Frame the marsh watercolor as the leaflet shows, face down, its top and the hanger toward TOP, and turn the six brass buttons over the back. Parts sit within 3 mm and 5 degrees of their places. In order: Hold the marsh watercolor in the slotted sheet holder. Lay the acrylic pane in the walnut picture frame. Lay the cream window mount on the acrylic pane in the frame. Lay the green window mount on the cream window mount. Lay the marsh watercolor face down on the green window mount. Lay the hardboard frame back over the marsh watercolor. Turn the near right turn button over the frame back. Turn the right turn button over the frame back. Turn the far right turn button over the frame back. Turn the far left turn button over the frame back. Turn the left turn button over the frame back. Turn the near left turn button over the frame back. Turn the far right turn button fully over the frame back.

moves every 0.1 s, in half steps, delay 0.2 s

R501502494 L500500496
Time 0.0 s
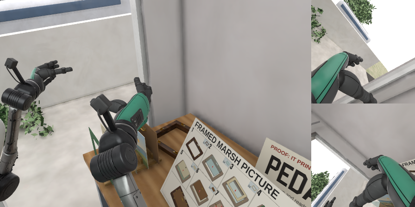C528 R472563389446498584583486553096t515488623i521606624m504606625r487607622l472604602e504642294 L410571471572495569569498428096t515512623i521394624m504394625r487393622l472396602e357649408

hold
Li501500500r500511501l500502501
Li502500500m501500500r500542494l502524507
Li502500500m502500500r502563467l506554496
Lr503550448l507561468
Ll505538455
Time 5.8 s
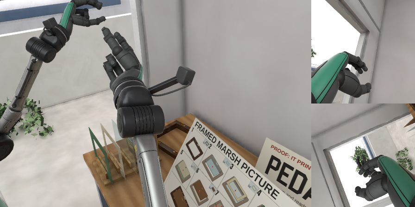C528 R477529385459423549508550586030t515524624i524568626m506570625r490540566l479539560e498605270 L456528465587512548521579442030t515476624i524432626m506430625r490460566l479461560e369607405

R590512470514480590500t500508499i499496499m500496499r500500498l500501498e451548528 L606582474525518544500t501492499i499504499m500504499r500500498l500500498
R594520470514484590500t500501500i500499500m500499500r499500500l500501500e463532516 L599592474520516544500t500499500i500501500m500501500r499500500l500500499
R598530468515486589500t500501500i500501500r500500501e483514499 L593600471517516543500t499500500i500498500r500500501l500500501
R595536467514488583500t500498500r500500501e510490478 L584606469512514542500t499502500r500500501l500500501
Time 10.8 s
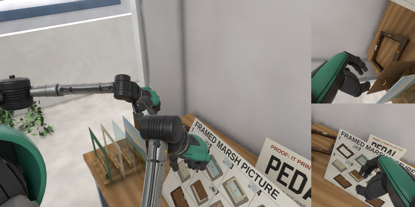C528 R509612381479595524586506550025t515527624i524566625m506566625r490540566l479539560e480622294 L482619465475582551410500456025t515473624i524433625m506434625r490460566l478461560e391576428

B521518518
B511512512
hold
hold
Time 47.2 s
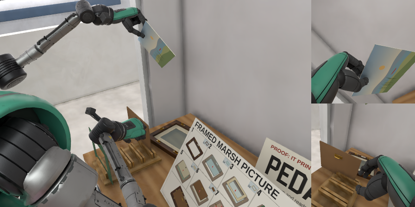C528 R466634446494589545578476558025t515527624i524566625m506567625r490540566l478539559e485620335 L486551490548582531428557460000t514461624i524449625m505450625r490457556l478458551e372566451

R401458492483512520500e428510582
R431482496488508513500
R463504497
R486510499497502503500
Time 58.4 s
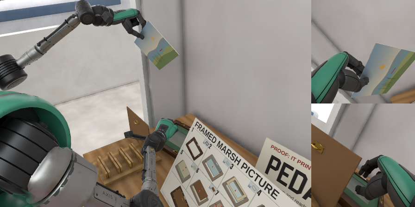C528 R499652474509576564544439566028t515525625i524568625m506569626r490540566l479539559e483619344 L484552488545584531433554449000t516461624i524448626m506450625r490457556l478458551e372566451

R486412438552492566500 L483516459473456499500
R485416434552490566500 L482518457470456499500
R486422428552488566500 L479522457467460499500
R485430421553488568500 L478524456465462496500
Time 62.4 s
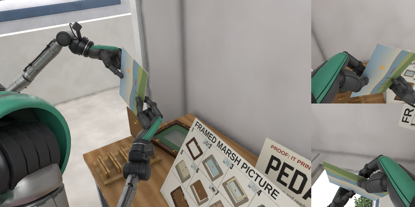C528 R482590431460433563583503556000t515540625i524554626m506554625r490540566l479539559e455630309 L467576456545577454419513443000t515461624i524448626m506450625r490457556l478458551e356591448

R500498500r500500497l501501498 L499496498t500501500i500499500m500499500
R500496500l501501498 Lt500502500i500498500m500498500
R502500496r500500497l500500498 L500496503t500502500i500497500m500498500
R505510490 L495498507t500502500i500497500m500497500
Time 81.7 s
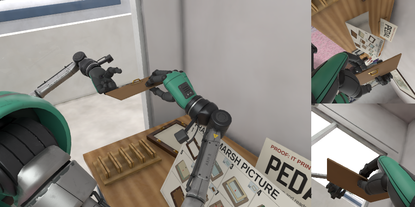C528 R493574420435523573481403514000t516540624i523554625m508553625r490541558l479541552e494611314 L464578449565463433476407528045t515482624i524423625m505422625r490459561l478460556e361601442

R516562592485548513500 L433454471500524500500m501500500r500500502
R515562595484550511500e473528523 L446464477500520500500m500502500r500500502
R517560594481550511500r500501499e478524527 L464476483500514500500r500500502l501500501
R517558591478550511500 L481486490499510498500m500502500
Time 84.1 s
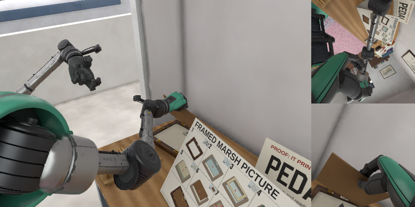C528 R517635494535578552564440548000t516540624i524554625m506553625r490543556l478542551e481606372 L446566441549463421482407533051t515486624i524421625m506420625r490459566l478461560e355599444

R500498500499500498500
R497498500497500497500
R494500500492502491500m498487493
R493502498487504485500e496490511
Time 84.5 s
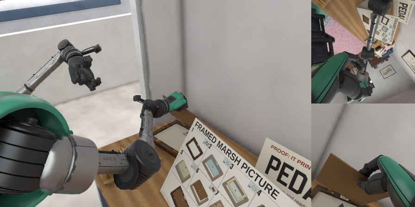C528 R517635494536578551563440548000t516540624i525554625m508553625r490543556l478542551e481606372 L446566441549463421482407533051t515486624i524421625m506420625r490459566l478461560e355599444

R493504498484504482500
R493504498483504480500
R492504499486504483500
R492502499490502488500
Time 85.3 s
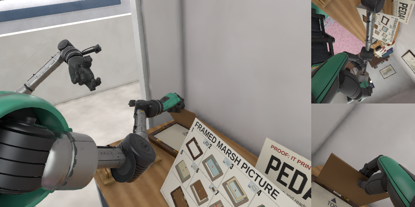C528 R515636493551577537554437555000t516540624i525554625m504553625r490543556l478542551e478603376 L446567441549463421482407533051t515486624i524421625m506420625r490459566l478461560e355599444

R497506497501502502500
R495512494503504500500
R495518494
R499516498500502500500
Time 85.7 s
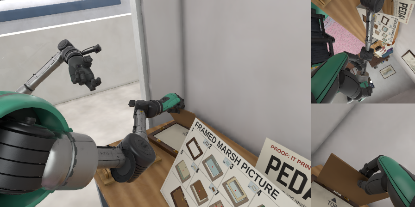C528 R515637493551577537555437555000t516540624i525554625m504553625r490543556l478542551e478604377 L446567441549463421482407533051t515486624i524421625m506420625r490459566l478461560e355599444

R500514503
R498508504t500524489
R495504507
R493498511
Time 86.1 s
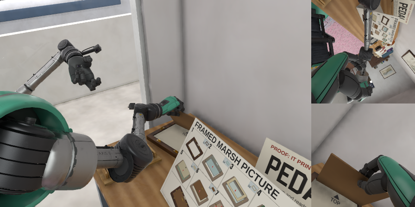C528 R514640493552577536556437554000t516540624i525554625m504553625r490543556l478542551e476604377 L446566441549463421482407533051t515486624i524421625m506420625r490459566l478461560e355599444

R498500507503498500500i496487495
R503502500505498503500
R509508492507496505500
R511512488507496508500
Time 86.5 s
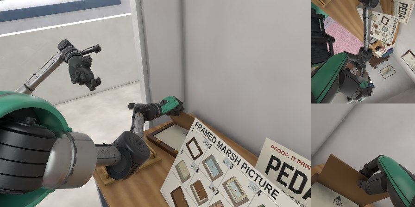C528 R514641495551577538556437553000t515540624i525554626m504553625r490543556l478542551e474603379 L446566441549463421482407533051t515486624i524421625m506420625r490459566l478461560e355599444

R501522483505496506500
R486526480501498504500
R476528478
R476528481497500503500
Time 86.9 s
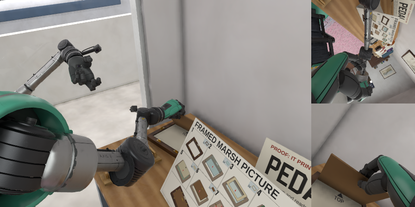C528 R515644492547578542557437552000t515540624i524554626m504553625r490543556l478542551e477605375 L446566441549463421482407533051t515486624i524421625m506420625r490459566l478461560e355599444

R485520489
hold
hold
hold
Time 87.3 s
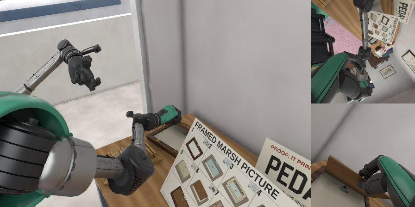C528 R511648489546579541558438553000t515539624i524553625m504552625r490543556l478542551e477609372 L446566441549463421482407533051t515486624i524421625m506420625r490459566l478461560e355599444

R499508498500500500500
R496514495502498496500
R489526491505498493500
R487534488508498491500t500520492i497491496m501491495
R483538486506500492500t500507498i499497499m501497499
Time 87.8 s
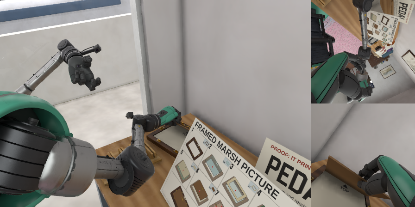C528 R510649488547578542557437553000t515539624i524552625m504552625r490543556l478542551e477610371 L446566441549463421482407533051t515486624i524421625m506420625r490459566l478461560e355599444

R485538486503500495500t500500499i500501500m500501500
R488536489498500501500t500500499i501502500m499502500
R489532491494500505500t500500499i500502500m499503500
R491530492489500509500t500500499i500503500m499503500
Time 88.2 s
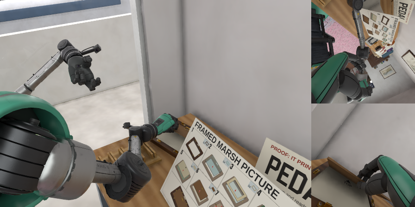C528 R507656486551573545553432550002t515536625i524553625m505552625r490543556l478542551e474613369 L446566441549463421482407533051t515486624i524421625m506420625r490459566l478461560e355599444

R492526494491500511500t500497500i500507500m500506501r500499501l500499501
R493524495492500509500t500492500i501514500m500513501r500497503
R493522495494500508500t500492499i500513499m501514500r500498506l501498505
R491516492494500505500i499506500m502507500l501499504e505500496
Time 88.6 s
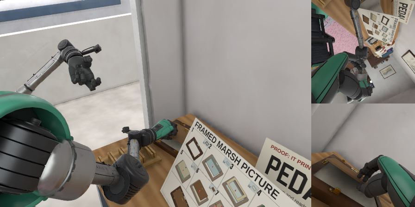C528 R505662484547578541557438554010t515532624i524558625m504557625r490542556l478542551e473614369 L446566441549463421482407533051t515486624i524421625m506420625r490459566l478461560e355599444

R485506486t500497499i499499500m502500500r500500503
R480496483t500499500r500500502l501499503
R479488481r500500502
R480472483t500500501r500500502
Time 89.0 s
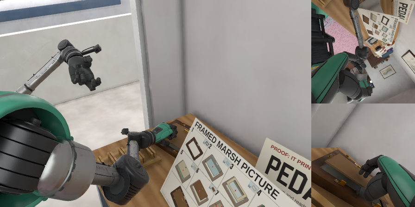C528 R503666483544581539559442556029t515525624i524569625m505568625r490540562l479540555e473614368 L446567441549463421482407533051t515486624i524421625m506420625r490459566l478461560e355599444

R481456484t500503501r500500502l500500502
R485460489r500500502
R493474492
R497488497
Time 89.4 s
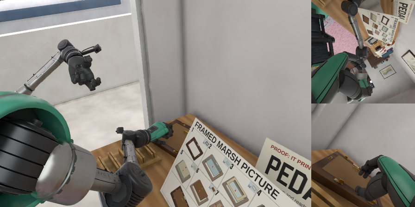C528 R499661479544581539559442556027t515525624i523566625m506566625r490540564l479539558e475616363 L446566441549463421482407533051t515486624i524421625m506420625r490459566l478461560e355599444

Rt500501500
hold
hold
B502499500
B509495500
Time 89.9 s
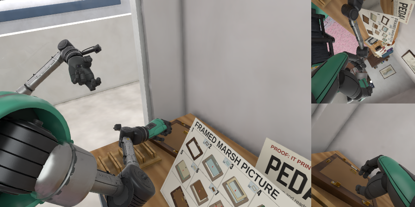C528 R498657478544581538559442556024t515527625i523566625m506566625r490540566l479539559e477617362 L446566441549463421482407533051t515486624i524421625m506420625r490459566l478461560e355599444

B519489500
B527484500
B531482500
B530482500
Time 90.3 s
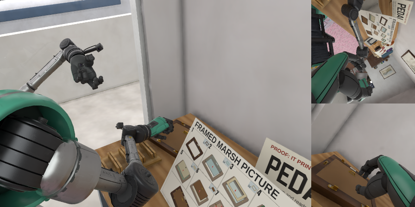C528 R501656480544581539559441556024t515527625i523566625m506566625r490540566l479539559e480617364 L449566443549463421482407532051t515486624i524421625m506420625r490459566l478461560e358599446

B526485500
L492496494502500499500 B517490500
hold
hold
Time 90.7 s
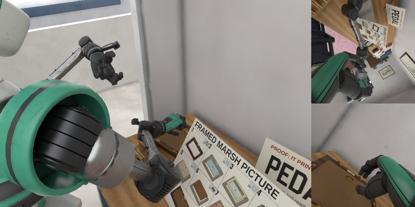C528 R515658488543582538559442556024t515527625i523566625m506566625r490540566l479539559e492617371 L463567451549463421483407533051t515486624i524421625m506420625r490459566l478461560e370599453

hold
hold
hold
hold
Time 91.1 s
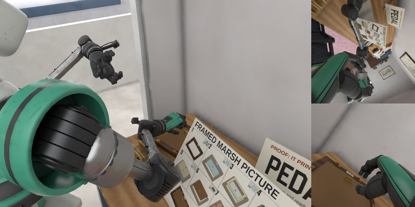C528 R514657487544581538559442556024t515527625i523566625m506566625r490540566l479539559e494616372 L462566451549463421482407532051t515486624i524421625m506420625r490459566l478461560e372599454

R500498500 L500502500
Re504508499 L497506497e500508500
Re506516498 L496514498e501518502
R500498500e509524498 L500524500e501528502
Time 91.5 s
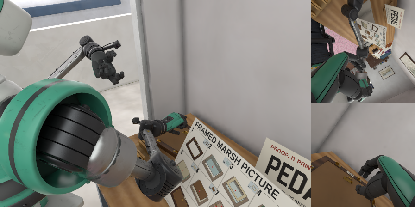C528 R515658488544581538559442556024t515527625i523566625m506566625r490540566l479539559e494617372 L463567451549463421482407532051t515486624i524421625m506420625r490459566l478461560e372599454

Re511528498 L501528502e503534503
Re514534498 L503534500e501540504
Re514540498 L501538502e501544504
Re516542500 L500540500e502546506
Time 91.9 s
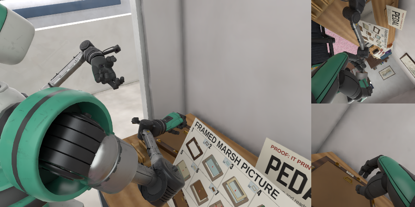C528 R515657488544581538559442556024t515527625i523566625m506566625r490540566l479539559e495621372 L463572451549463421482407532051t515486624i524421625m506420625r490459566l478461560e372604454

Re517542501 L499540498e500548506
Re515542503 L499542498e500550506
Re514540504 L500540500e500548506
Re512538505 L500538500e500544506
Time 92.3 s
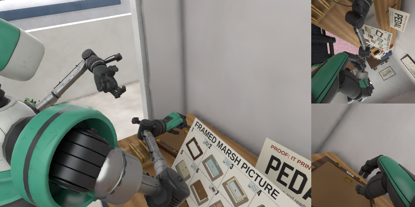C528 R514657488544581538559442556024t515527625i523566625m506566625r490540566l479539559e498629371 L463580451549463421482407532051t515486624i524421625m506420625r490459566l478461560e372613456

Re512534505 L500534500e500540506
R500500500e510530505 L499528498e500534506
Re507524505 L499522498e500528506
L499516498e498518504
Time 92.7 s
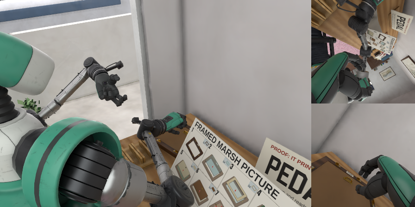C528 R515657488544581538559442556024t515527625i523566625m506566625r490540566l479539559e501637372 L463589451549463421482407532051t515486624i524421625m506420625r490459566l478461560e372622457

Le498510501
R500500500
hold
hold
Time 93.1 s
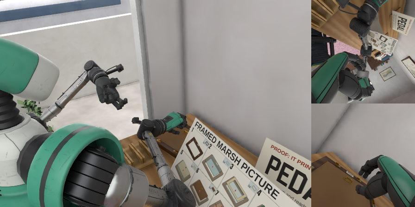C528 R515657488544581538559442556024t515527625i523566625m506566625r490540566l479539559e502640373 L463591451549463421482407532051t515486624i524421625m506420625r490459566l478461560e372627458

hold
Rt503501500i501503501m500501500
Rt525513497i502519501m500512503r500500502l500500501
Rt546531486i503550492m500541503r499507531l500499511
Rt546549470i502561481m499562494r494546554l493518538
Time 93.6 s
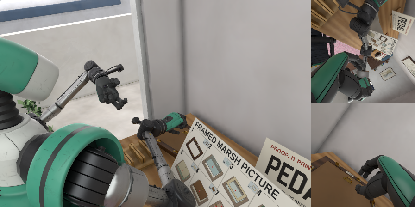C528 R515657488544581538559442556025t517528625i524569626m506567625r490540566l479539559e502640373 L463591451549463421482407532051t515486624i524421625m506420625r490459566l478461560e372627458

Rt523557458i501552473m498567477r494591537l485559540
Rt495549461i500526482m498545475r494592501l478579514
Rt486528478i500510491r496557478l487560491
Rt490509495i499502498m500502498r500513491l495523488
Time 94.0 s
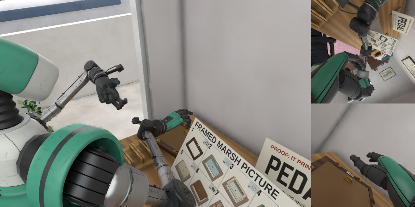C528 R515657488544581538559442556040t571575596i527631609m505631621r487586622l473558600e502640373 L463591451549463421482407532051t515486624i524421625m506420625r490459566l478461560e372627458

Rt498494506i494482515m499480514r500495504l498505495
Rt495479513i490450527m499433520r501460518l501484509
Rt485466512i491421523m501404488r505417499l511445508
Rt472457502i497431509m503422458r506415463l518428484
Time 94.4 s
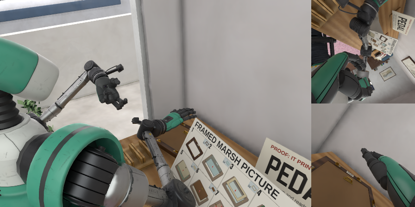C528 R515657488544581538559442556020t558599580i523630610m504637616r483633608l458616592e502640373 L463591451549463421482407532051t515486624i524421625m506420625r490459566l478461560e372627458

Rt472463494i500461499m504463452r505447449l515445458
Rt481476493l511479462
Rt492490496i500496499l503497482
Rt496497497i501496499m500499497r500500495l501500495
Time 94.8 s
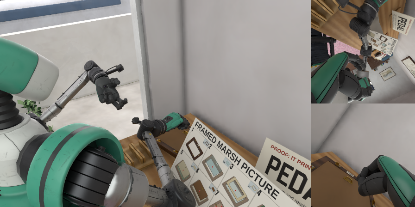C528 R515657488544581538559442556000t532557586i517556627m506545584r489541581l475542579e502640373 L463591451549463421482407532051t515486624i524421625m506420625r490459566l478461560e372627458

R499498493500502500500t497498499i501496499r500501496
R495496478500506503500t497498499l500500499
R486502456498512504500i500497499
R481512432498520507500
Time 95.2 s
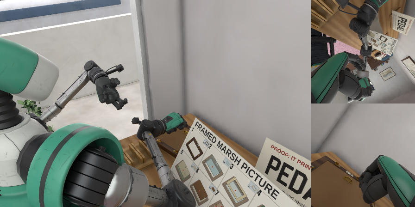C528 R515657487544581538559442556000t522545581i517550625m506543574r490540567l478539560e502640372 L463591451549463421482407532051t515486624i524421625m506420625r490459566l478461560e372627458

R477522417498524507500t500500499
R477528412497526508500e489524459
R478530419495524507500e490520464
R485530436497518505500
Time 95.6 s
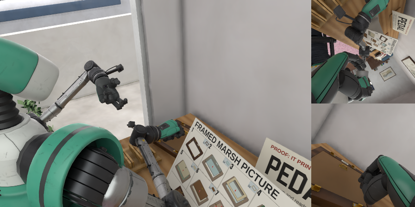C528 R511660473544584532569445548000t521544580i517548625m506543574r490540566l478539560e500644366 L463591451549463421482407532051t515486624i524421625m506420625r490459566l478461560e372627458

R489524459498512504500
R494514481
hold
R500500500
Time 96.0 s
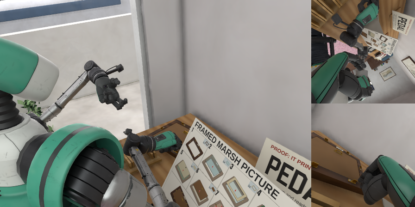C528 R508665461544586525576449540000t521544580i517548624m506543574r490540566l478539560e499648360 L463591451549463421482407532051t515486624i524421625m506420625r490459566l478461560e372627458

hold
R500500500
R503512500
R506524500499502498500
R514522507
